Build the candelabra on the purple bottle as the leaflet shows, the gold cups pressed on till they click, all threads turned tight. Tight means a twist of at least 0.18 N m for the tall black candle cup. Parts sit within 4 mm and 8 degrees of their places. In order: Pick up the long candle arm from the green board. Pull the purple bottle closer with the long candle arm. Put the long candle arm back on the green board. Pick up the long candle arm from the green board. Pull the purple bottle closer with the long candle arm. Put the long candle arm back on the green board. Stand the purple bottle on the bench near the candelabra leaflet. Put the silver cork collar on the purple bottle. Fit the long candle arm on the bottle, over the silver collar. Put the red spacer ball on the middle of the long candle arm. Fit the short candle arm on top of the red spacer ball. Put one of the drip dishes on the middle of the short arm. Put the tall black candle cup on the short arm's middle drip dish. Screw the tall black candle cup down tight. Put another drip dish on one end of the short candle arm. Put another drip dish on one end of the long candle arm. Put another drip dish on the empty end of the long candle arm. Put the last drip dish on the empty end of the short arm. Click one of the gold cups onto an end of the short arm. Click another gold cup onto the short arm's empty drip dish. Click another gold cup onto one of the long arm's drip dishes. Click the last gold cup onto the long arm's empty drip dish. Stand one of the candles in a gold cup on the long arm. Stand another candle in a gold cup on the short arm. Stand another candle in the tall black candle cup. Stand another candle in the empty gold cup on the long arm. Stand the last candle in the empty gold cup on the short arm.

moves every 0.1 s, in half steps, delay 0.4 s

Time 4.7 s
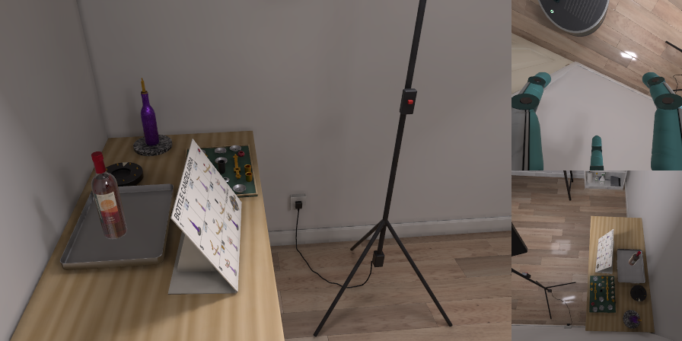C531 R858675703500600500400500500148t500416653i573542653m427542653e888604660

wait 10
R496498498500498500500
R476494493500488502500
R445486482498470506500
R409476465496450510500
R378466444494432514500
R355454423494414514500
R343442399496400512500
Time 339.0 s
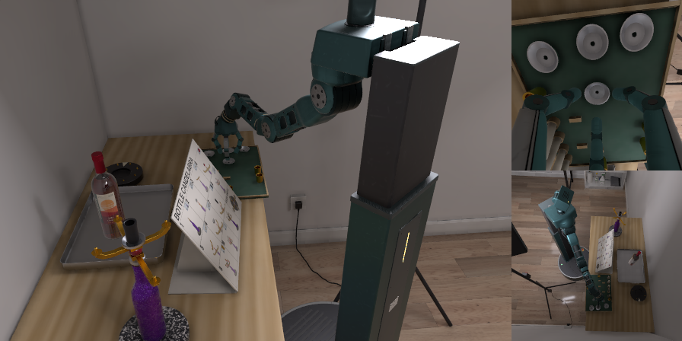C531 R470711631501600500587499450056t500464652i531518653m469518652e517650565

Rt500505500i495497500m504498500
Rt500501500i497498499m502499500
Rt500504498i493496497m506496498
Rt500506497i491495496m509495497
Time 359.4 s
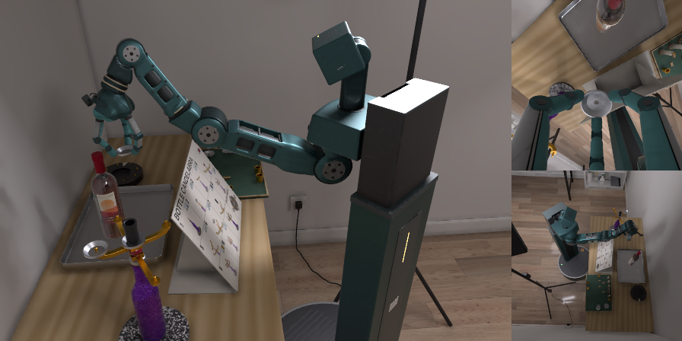C531 R417628489506600500584495553045t500469652i525515652m473516652e470619502

R549490377498478502500i493494497m506494498
R551496379500478502500i493494497m506494498
R555502379500480502500i493494497m506494498
R557508378498480502500i493494497m506494498
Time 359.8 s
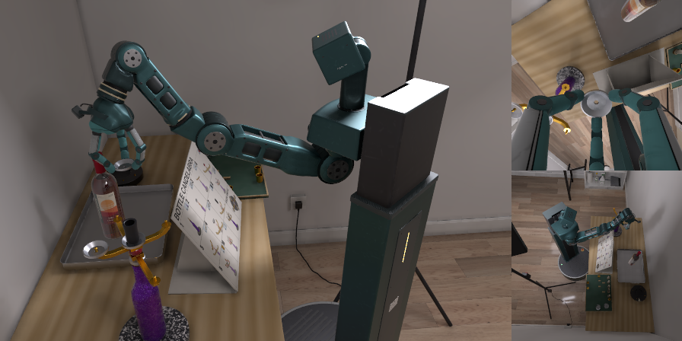C531 R424623463505600501575496566045t500469652i526515653m473516652e474616485

R558514380498478504500i493494497m506494497
R556520385498478504500i493494497m506494497
R552528391498480502500i493494497m506494498
R545532400498482502500i493494497m506494498
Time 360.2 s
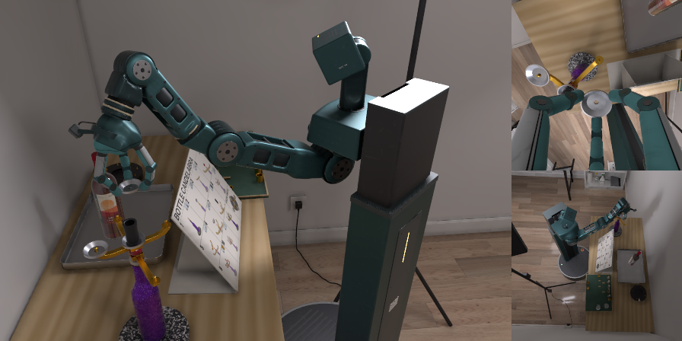C531 R435622438503600501564497576045t500469652i525515653m473516652e481615470

R537532416498484502500i493494497m506494498
R528530433498486500500i494494497m506494498
R518522454498490500500i494494497m506494498
R509516471498494500500t500507498i494494498m506494498
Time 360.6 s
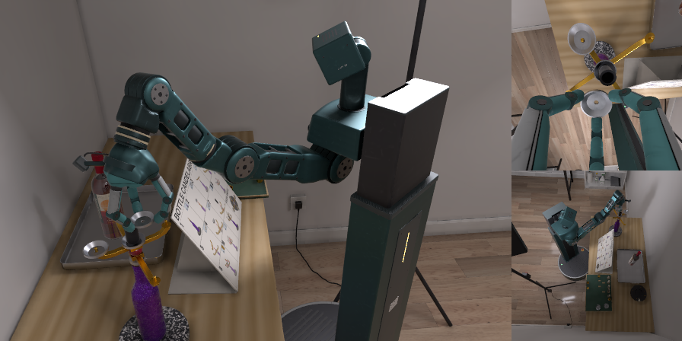C531 R446626414501600501552499585044t500469652i525515653m473516652e489618456

R505508486i493494498m506494498
Ri493494498m506494498
Ri493494497m506494498
Ri493494497m506494498
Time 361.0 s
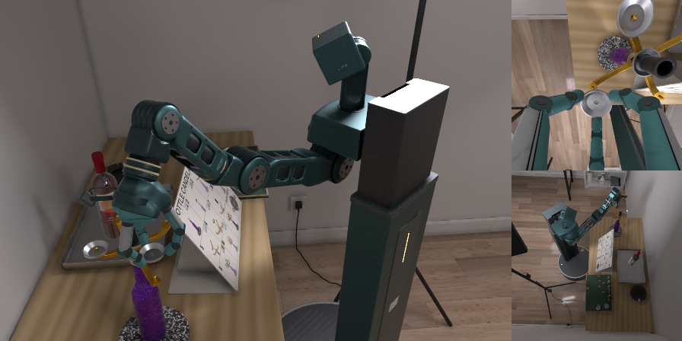C531 R452632399500600500543500590045t500469652i526515652m473516652e494620449

Ri493494497m506494498
Ri494494497m506494497
Ri494494497m506494497
R500498502i494494498m506494498
Ri493494498m506494498
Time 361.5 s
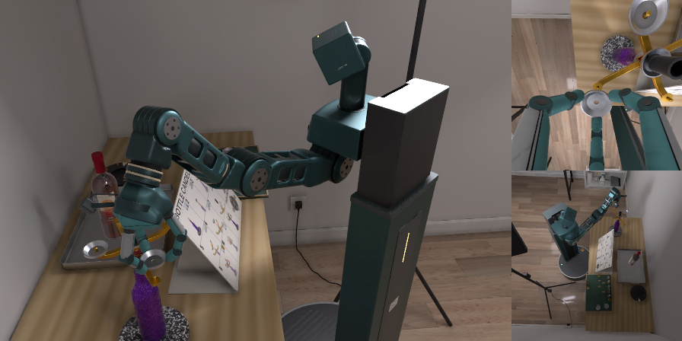C531 R453633397500600500542500591044t500469652i526515653m473516652e494621448

Ri493494498m506494498
R500500500i493494497m506494498
Ri493494497m506494498
R498508500502500500500i493494497m506494498
R494524503i494494497m506494498
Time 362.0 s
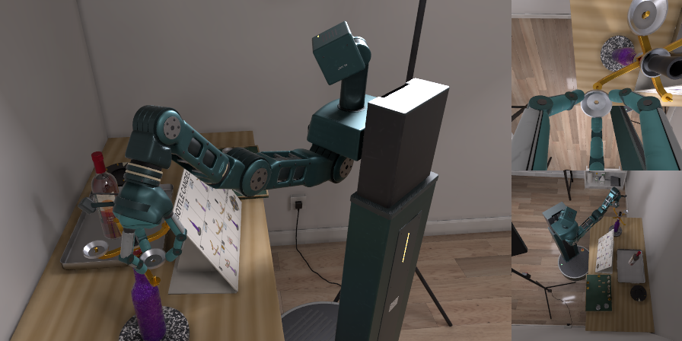C531 R453633397500600500542500591045t500469652i526515653m473516652e494621448

R494538503i494494497m506494498
R494544503i494494497m506494498
R498540500i494494498m506494498
R500532500i494494498m506494498
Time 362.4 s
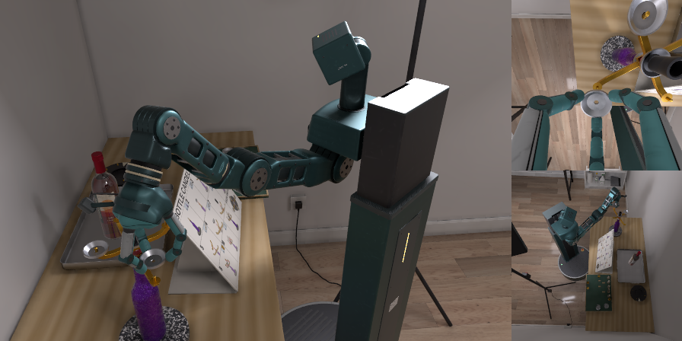C531 R453634397500600500542500591044t500469652i526515653m473516652e494621448

R502524500i494494498m506494498
R500520502i493494498m506494498
R500514502i493494498m506494498
R500506500i493494497m506494497
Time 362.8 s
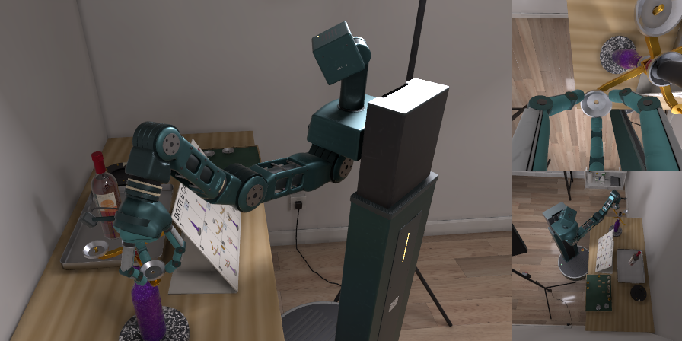C531 R451642398500600500542500591045t500469652i526515652m473516652e492631447

Ri494494497m506494497
Ri494494497m506494498
Ri494494497m506494498
Rt500503499i497497499m503497499
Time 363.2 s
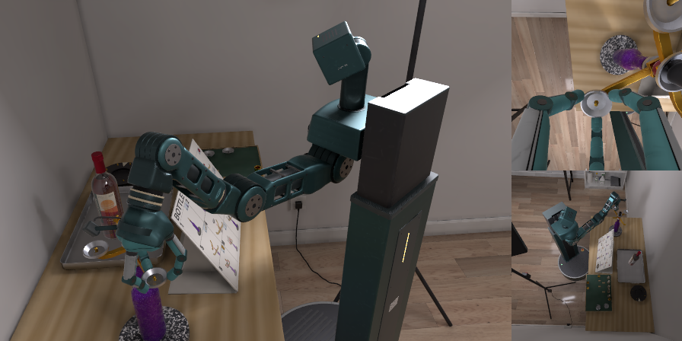C531 R452646398500600500542500591044t500470652i526515653m473516652e491636446

Rt500499500i500500501m501500500
R500502500502502500500i501500500m499500500
Rt500499500i501501500m499501500
R500500500500504500500t500498500i502501500m498501500
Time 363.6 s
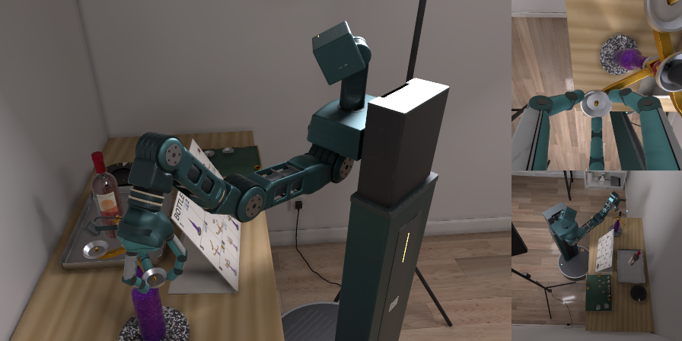C531 R452646398500600500542500591044t500470652i526515652m473516652e491636446

Rt500497500i502501500m497501500
R500490502i503502500
R498470502500502502500t500498500i503502500
R493444513502506504500
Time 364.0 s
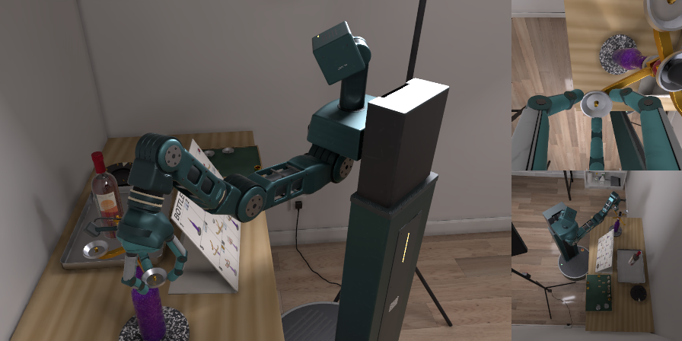C531 R452647398500600501543499590048t500468652i527516653m472516652e492636446

R485418531505510506500t500499500
R469410557505516506500
R455418582505522508500m499500500
R445438601505526508500
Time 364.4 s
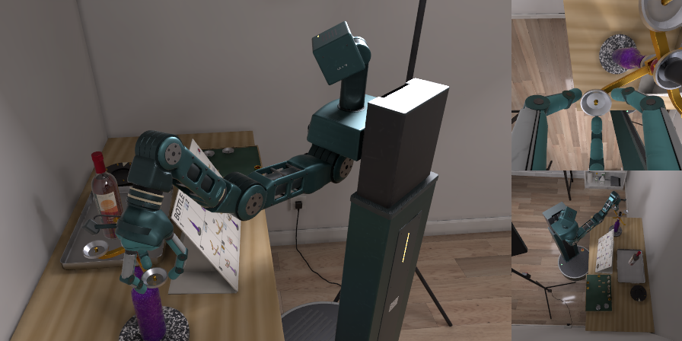C531 R451644398500600501545499589054t500465652i530517653m469518652e492634446

R442454612503528506500
R440470618500528504500
R440482620500528504500
R443494622500528502500
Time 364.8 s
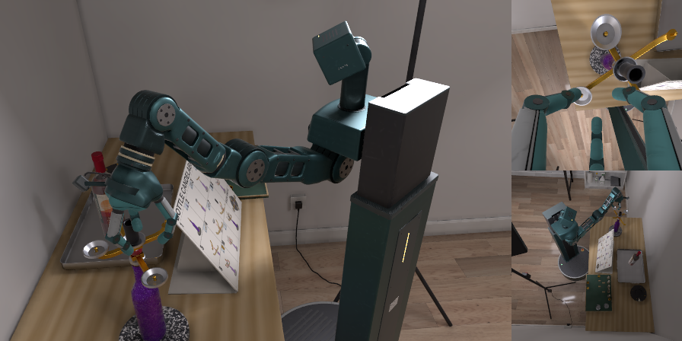C531 R446627409496600505555498584055t500464652i531518653m469518652e493615453

R445502623500528500500
R447508625500526500500
R449512625500524500500
R453516625500524500500
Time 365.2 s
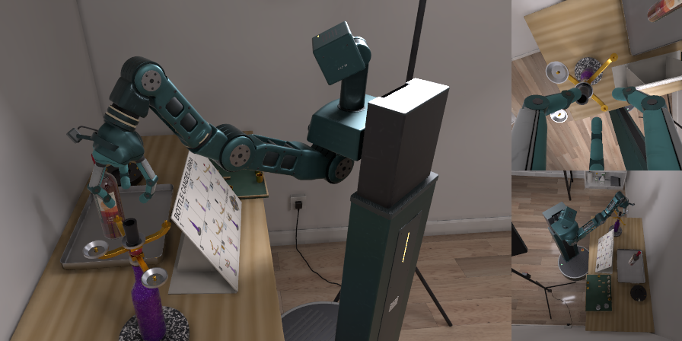C531 R433620433494600506570500571056t500464652i531518653m469518652e485614464

R455520627500524498500
R459524628500524498500
R465528630498524498500
R471530629498524498500
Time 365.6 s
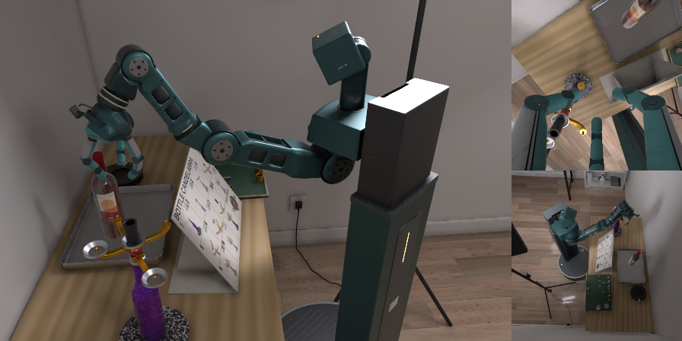C531 R422622458495600507582501557056t500464652i531518653m469518652e476617478

R477534629498524498500
R484534630500524498500
R492538629500524498500
R497538629500524500500
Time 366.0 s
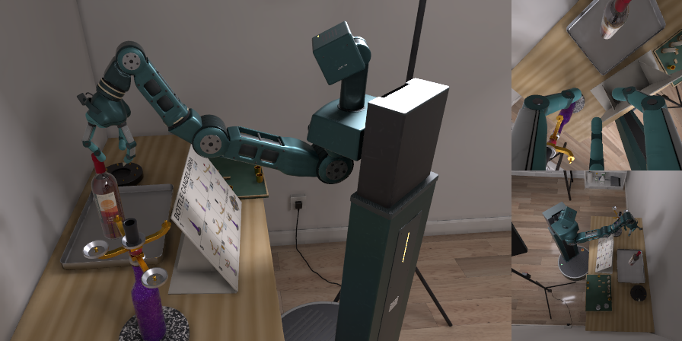C531 R414626485497600506591500542056t500464652i531518653m469518652e470622494

R506540630498524500500
R514540629498526500500
R522542629500526498500
R527544624500524500500
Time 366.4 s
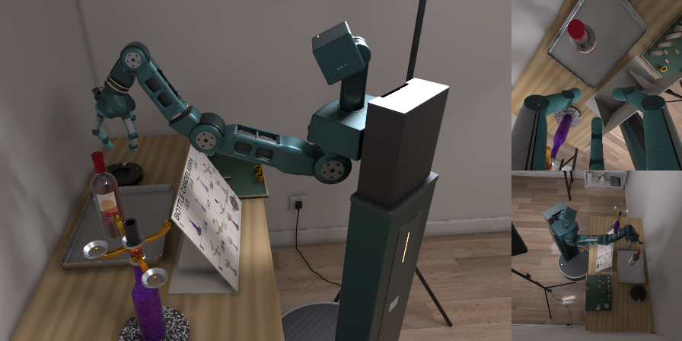C531 R410634512500600505597499525056t500464652i531518653m469518652e468628511

R531546622500524500500
R537548621498526500500
R541548621500526500500
R545550618500524500500
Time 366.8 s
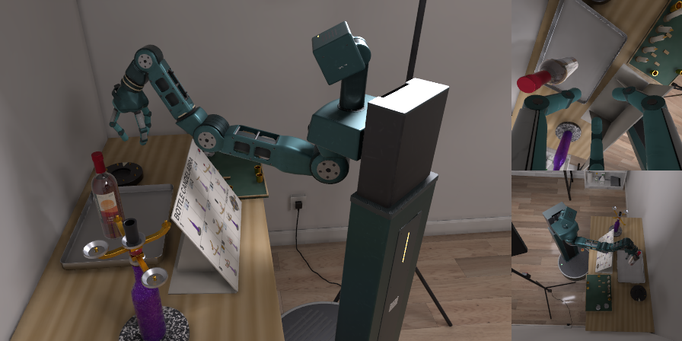C531 R412642539501600504600499507056t500464652i531518653m469518652e469636527

R547550616500524500500
R549552616500526500500
R552554614500526502500
R554556610500526502500
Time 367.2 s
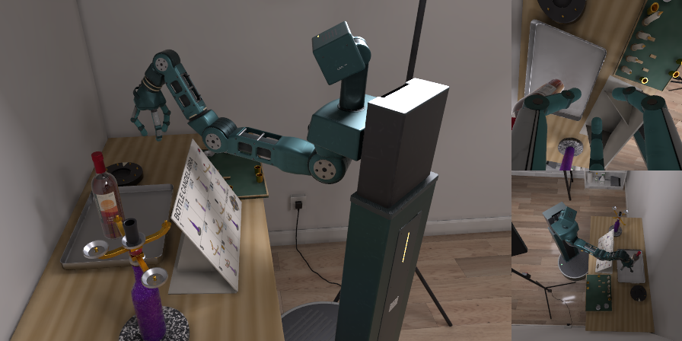C531 R420652564501600503599499489056t500464652i531518653m469518652e474646543

R556558607500526502500
R556560607502526502500
R556562605502526502500
R558564605502526502500
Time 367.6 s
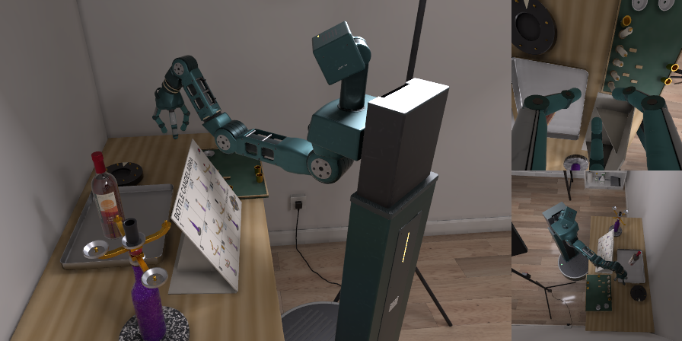C531 R430663588501600502596500472056t500464652i531518653m469518652e482655556

R557566603502526502500
R559568601502526502500
R559568601502526504500
R559566597502526504500
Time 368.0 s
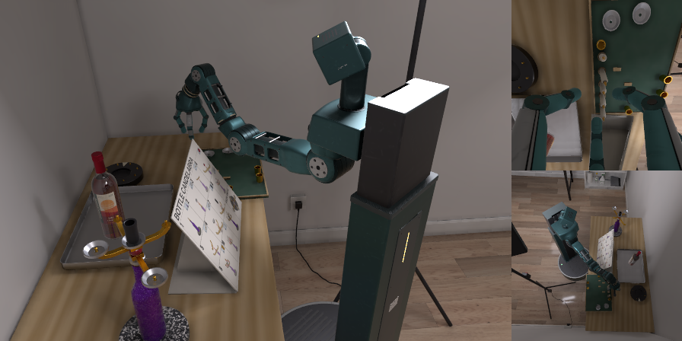C531 R441675610500600502589501454056t500464652i531518653m469518652e492662566

R554562592504524504500
R548556582504522502500
R540546569502518502500
R531532551502512502500
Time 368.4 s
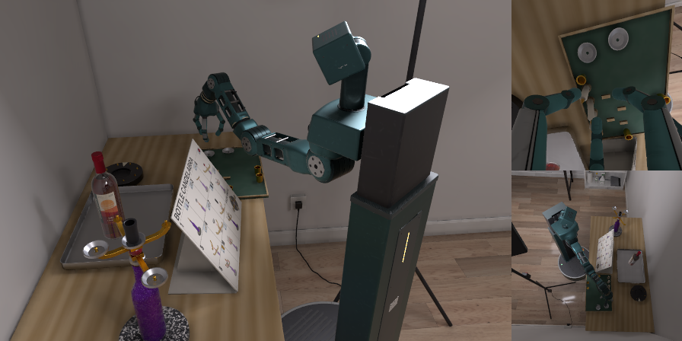C531 R454689631499600503579503438056t500464652i531518653m469518652e502667574

R519520534502508502500
R510512519502506502500
R503504510
hold
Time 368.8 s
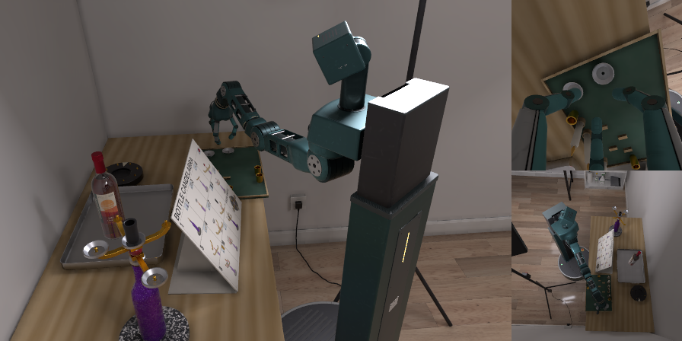C531 R464701649498600504568504427056t500464652i531518653m469518652e509664579

hold
hold
hold
R502508498500494498500
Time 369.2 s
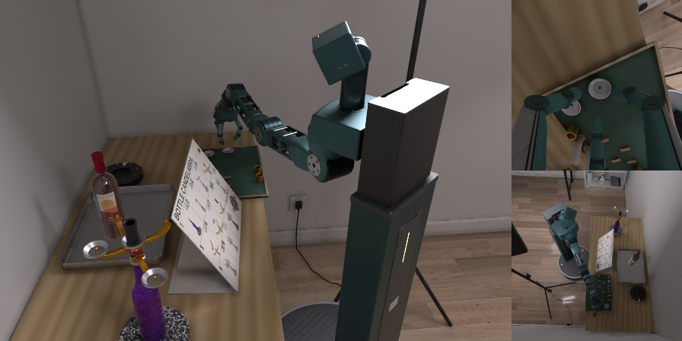C531 R467705654497600505564505424056t500464652i531518653m469518652e511662581

R504518498500488498500
R506540497500488498500
R506556499500490500500
R504558500500494500500
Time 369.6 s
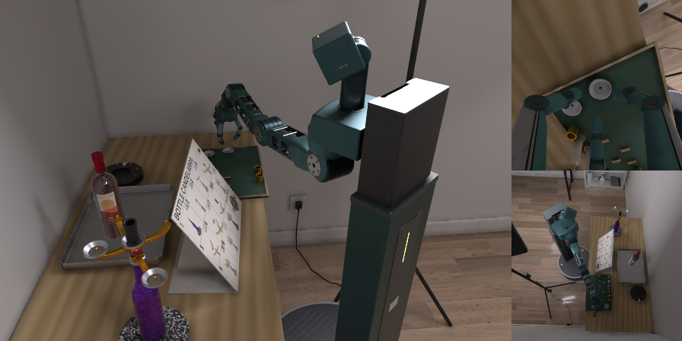C531 R467704654497600505565506424056t500464652i531518653m469518652e511662581

R502544500t500502500i497498499m502499500
R500526500t500504500i495497499m504498500
R500514500t500504500i495497500
R500506500t500504500i496498500m504498500
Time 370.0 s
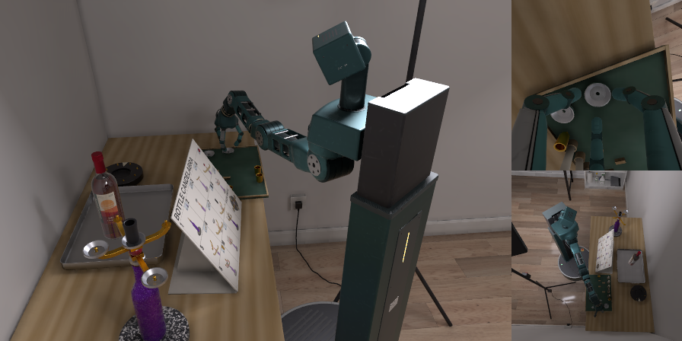C531 R468713653498600505571505429056t500464652i531518653m469518652e512666580

Rt500504500i496498500m504498500
Rt500499500i499500500
Rt500502499i496498499m503498499
Rt500506498i492495497m507496497
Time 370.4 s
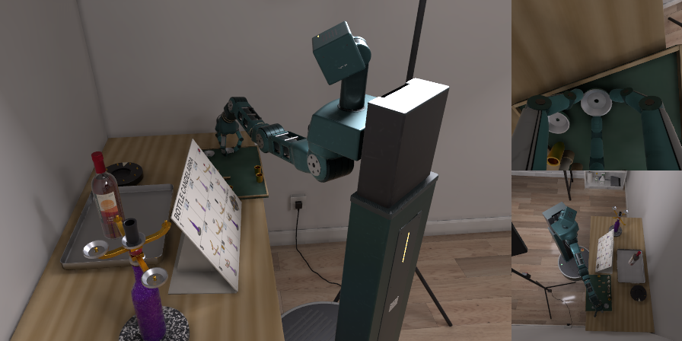C531 R468718653498600505571505429048t500468652i527516652m472516652e512668580

Rt500507498i491495496m507496497
Ri492495497
Rm507496498
R500498500
R498482498
R495460490500498500500
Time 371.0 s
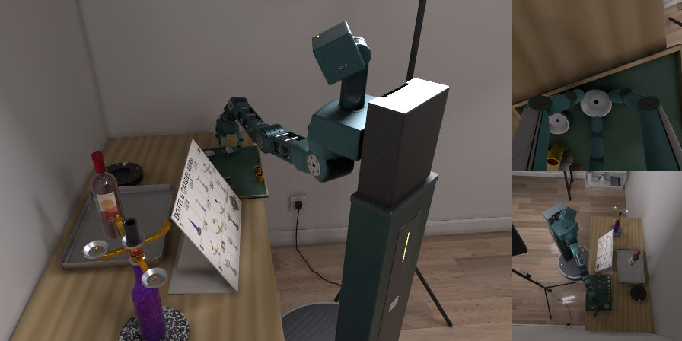C531 R468719653498600505571505429044t500469652i525515652m473515652e512668580

R485438469498492498500
R475426444496486496500t500505499i494496498m506497498
R463422419496480496500
R457428403498478498500
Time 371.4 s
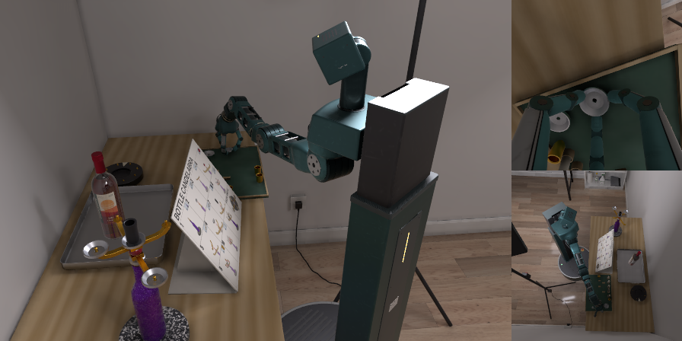C531 R468716653498600505571505430039t500471651i523513651m476514651e512668580

R450434394498474498500
R448438392496472496500
R444440393496472496500
R442440393496472496500
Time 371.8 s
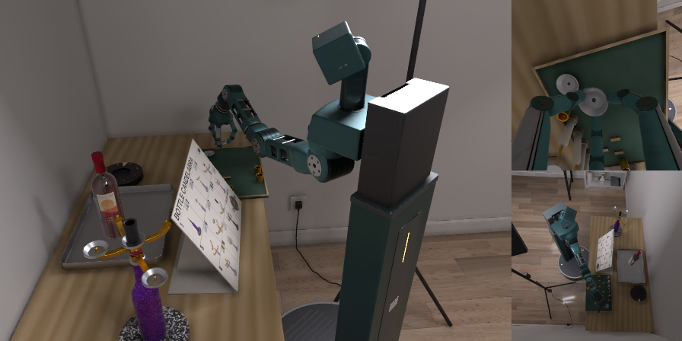C531 R462701641499600503578503438039t500472652i523513651m476514651e509671577

R440440393496472498500
R440440395496470498500
R441442397496470498500
R439442399496470498500
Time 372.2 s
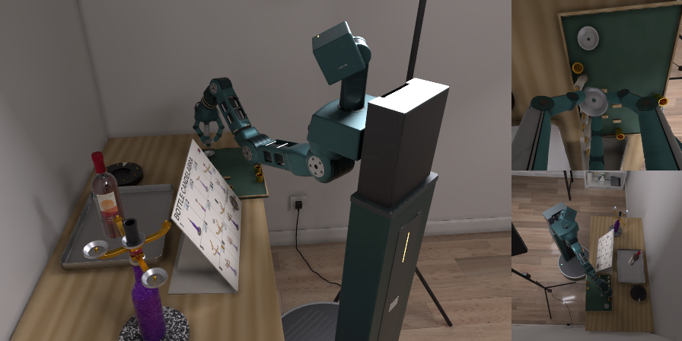C531 R452689619500600502589501453038t500472652i523513651m476514651e501674571

R439442397494472499500
R439442397494470499500
R442442395496470498500
R444444395496470500500
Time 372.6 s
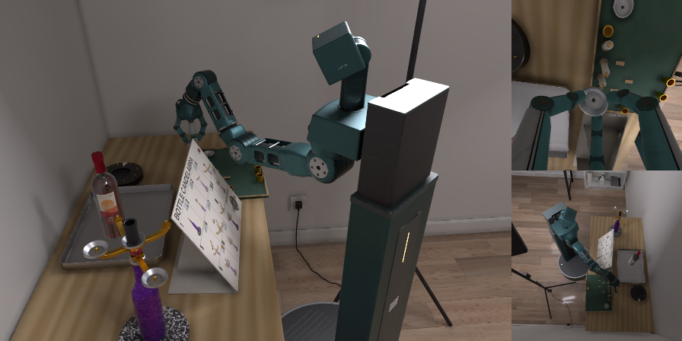C531 R439677597501600500596499473038t500472652i523513651m476514651e490668563

R448446392496470500500
R452448390496472500500
R458450385496472502500
R461452383496472502500t500506498i495496498m505496498
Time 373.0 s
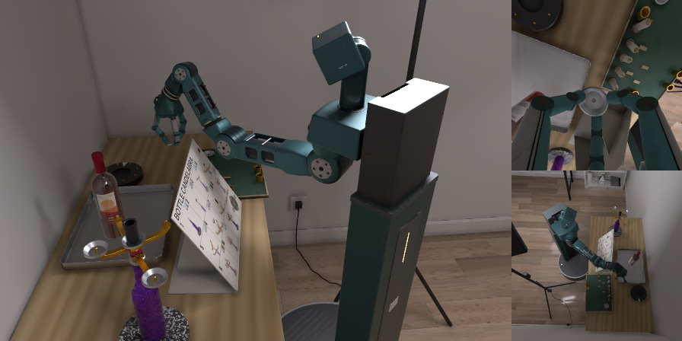C531 R427665575503600498600497494038t500472652i523513651m476514651e481658554

R467454380496472502500i495496498m505496498
R473456378496472502500i495496498m505496498
R479460377496472502500i495496498m505496498
R485464375496472502500i495496498m505496498
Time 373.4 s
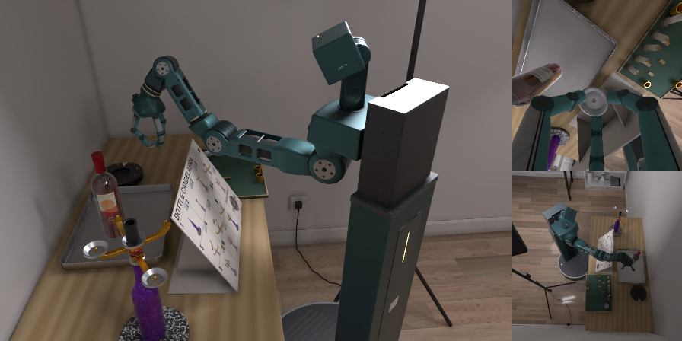C531 R417654552503600496599498515038t500472652i523513651m476514651e473648542

R491466372498474504500i495496498m505496498
R495470372500476504500i495496498m505496498
R501472371500476502500i495496499m505496499
R506476371500476502500i495496499m504495499
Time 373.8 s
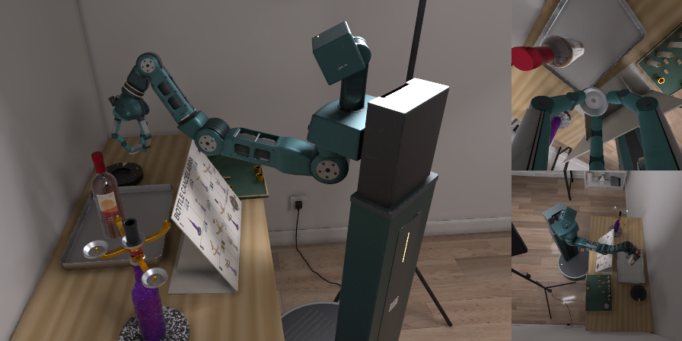C531 R412645527503600494594500535038t500472652i523513651m476514651e469639528

R512480370502476502500i495495498m504495498
R516484370502476502500i495495498m505495498
R521486372502476502500i495495498m504495498
R525488373504478502500i495495498m504495498
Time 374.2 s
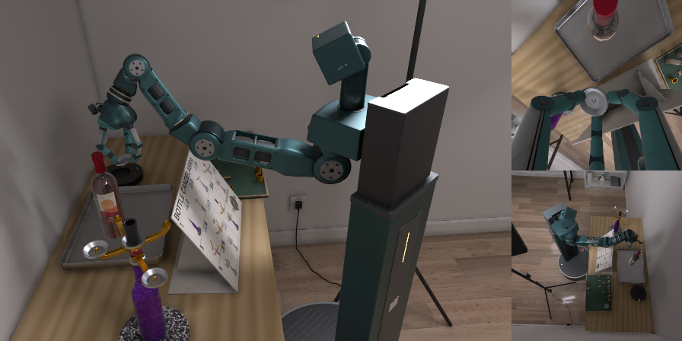C531 R411639500502600495586501551039t500472652i523513652m476514652e467634512

R525490379504480502500i495495498m504495498
R524490387502482502500i495495498m504495498
R522492406502484502500i495495498m504495498
R517492424502486502500i495495498m504495498
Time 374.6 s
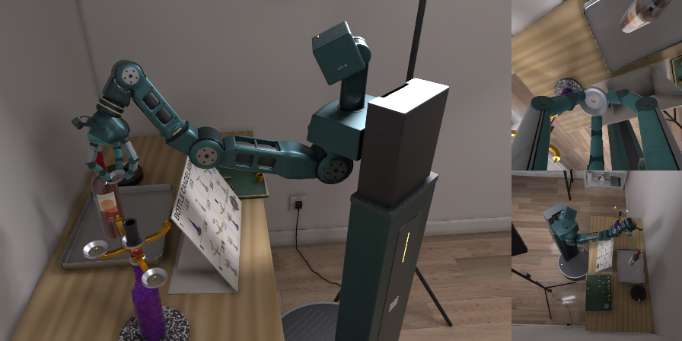C531 R415636473501600497576501565038t500472652i523513652m476514652e468631495

R511494447500490500500i495495498m504495498
R507496465500494500500i495495498m504495498
R503498486i495495498m504495499
R502500496i495495498m504495499
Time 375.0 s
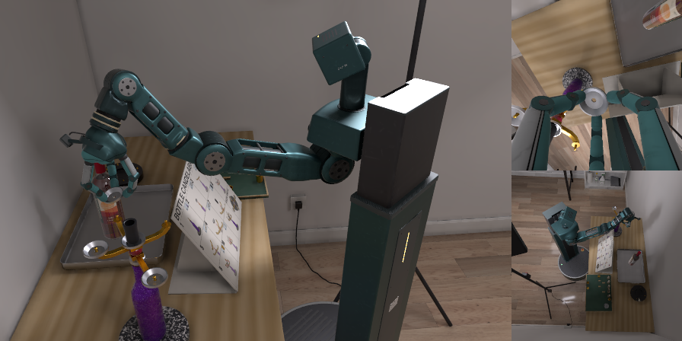C531 R420634451500600500567500574039t500472652i523513652m476514652e472626480

Ri495495498m504495498
Ri495495498m504495498
R500502500i495495498m504495498
R500516504i495495498m504495498
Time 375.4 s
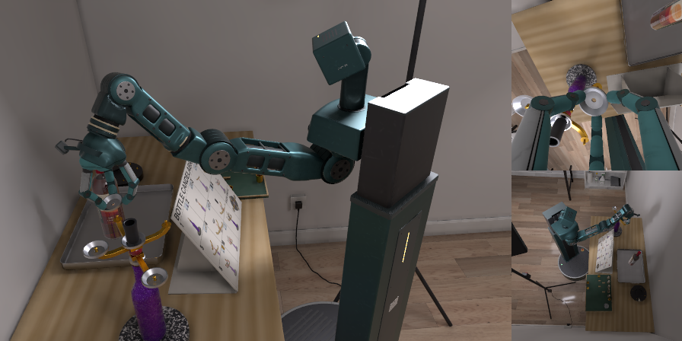C531 R421634445500600501564499577039t500472652i523513652m476514652e475623476

R499530506498500500500i495495498m504495498
R499540506i496495498m504495498
R498540504i496495498m504495498
R500534502i496495498m504495498
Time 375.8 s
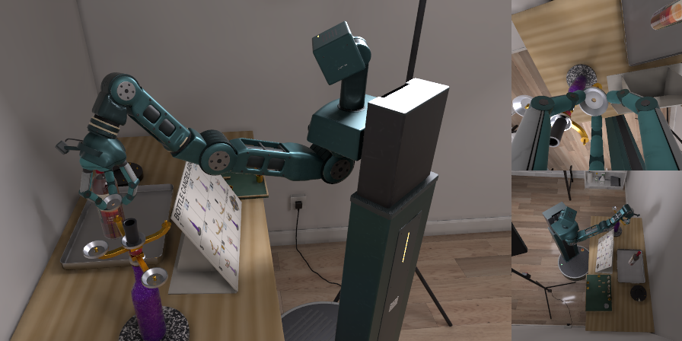C531 R421634445500600500564499577039t500472652i523513652m476514652e475623476

R502524500i496495498m504495498
R502520500i496495498m504495498
R502522498i495495498m503495499
R500514498i495495498m503495499
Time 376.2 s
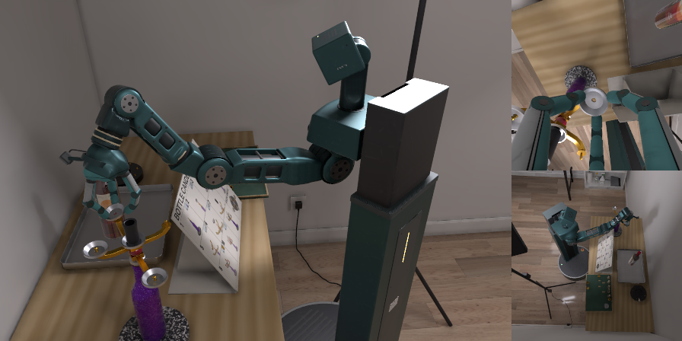C531 R421642446500600500564500577039t500472652i523513652m476514652e473633476

Ri495495498m503495499
Ri495495498m504495498
Ri495495498m504495498
Rt500504499i496496499m503496499
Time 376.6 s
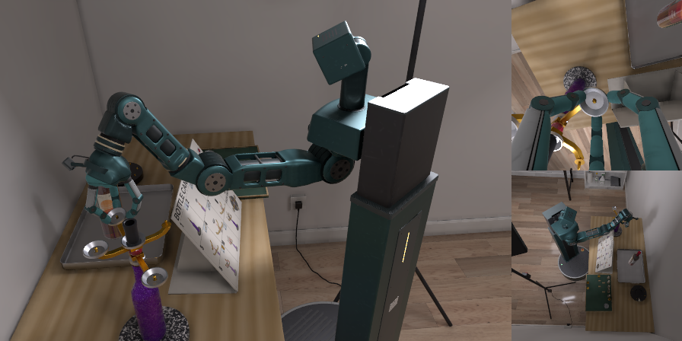C531 R421645446499600499564501576038t500472652i523513652m476514652e472638475

R500506498t500501500i499499500m501499500
Rt500499500i501500500m499500500
R500504498t500498500m499501500
R500500498t500497500i502501500m498501500
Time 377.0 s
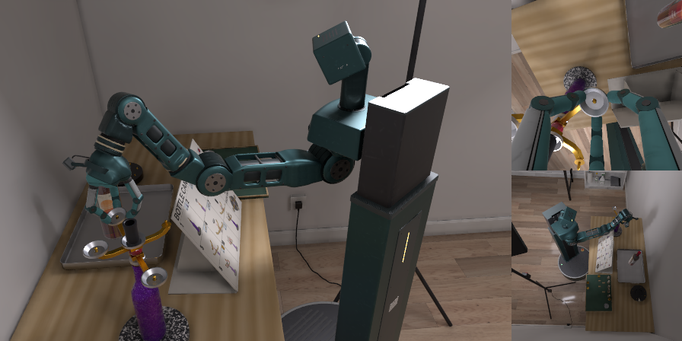C531 R421645446499600499564501576039t500472652i523513652m476514651e472639476

Rt500496501i503502500m497502500
Rt500492501i507504500m494503500
R500498500t500491501i507504500m494503500
Rt500492501m495503501
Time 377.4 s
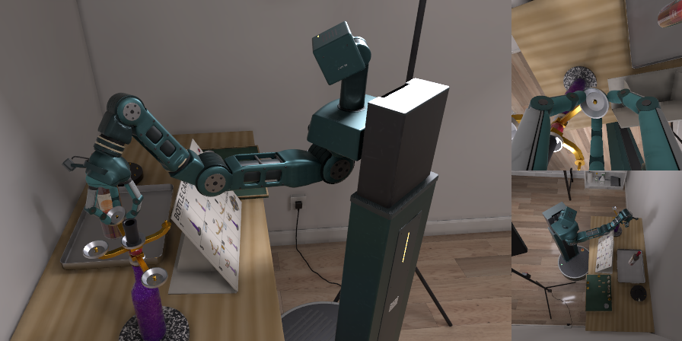C531 R421646446500600499564501577040t500472651i524514652m475514652e472639475

Rt500498500
hold
R500498502
R497486508
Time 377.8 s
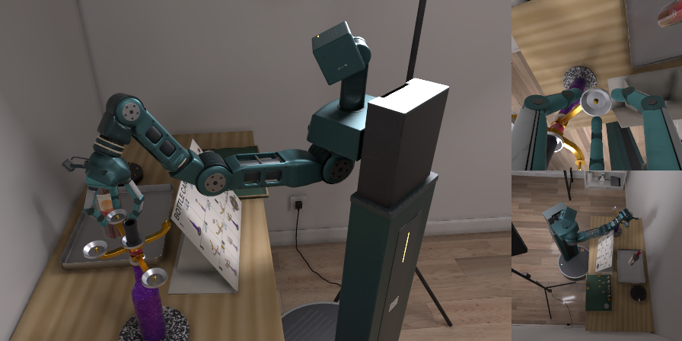C531 R421645446500600500564500577055t500463652i530518652m470518652e472638475

R494474521498502500500
R487470551498508500500
R477478582498514500500t500502500i498499500m503498500
R470486609498518498500t500508501i493496501m508496500
R469492623496520498500t500511501i490494501m511494500
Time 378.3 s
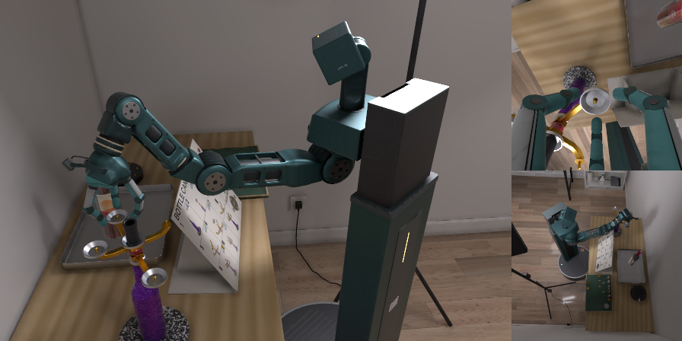C531 R421645447500600500564500577058t500462652i532518652m468519653e472637476

R471498629498520498500t500512500i490494500m511494500
R475504629500520498500t500513500i488493500m511494500
R481510628500520496500t500513500i488493500m511494500
R486514630500520496500t500502499i497498499m503498499
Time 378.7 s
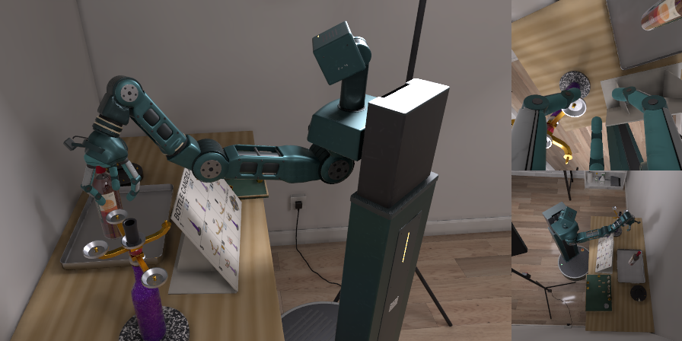C531 R417640461500600498571501571052t500465652i530517652m471517653e469633485

R490518631500520498500t500506497i492495496m508495496
R495520629500520498500t500504500i496498500m504498500
R501524628502520498500t500504500i496498499m504498499
R505528628502522498500t500504498i494497497m505497497
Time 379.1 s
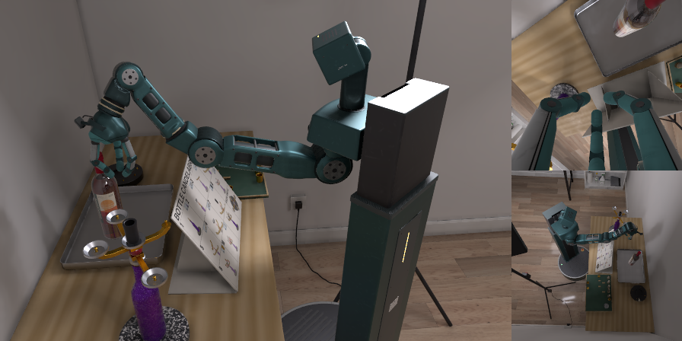C531 R411640488502600496580501560021t500482653i516509653m484509653e467633503

R509532626502522500500t500499500i501500500m499501500
R513534625502522500500t500502500i498499500m502499500
R519534623504522500500t500504499i495497498m505497498
R525538622504524500500t500500501i502501502m499501502
